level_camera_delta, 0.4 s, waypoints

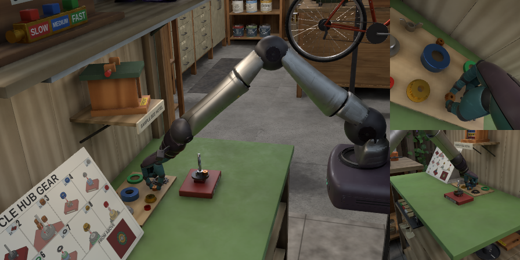R -183 745 1252, 0 100 0, -91 0 42, 4, tips 15 33 124, 16 59 126, 7 44 67, -10 40 59, -21 40 53. Base. Camera 770, -3 40 91, 100 7 0

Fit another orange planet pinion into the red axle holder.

R509468503500496501496t501510497i501490496m500501497r500501498l500501498 B500500500
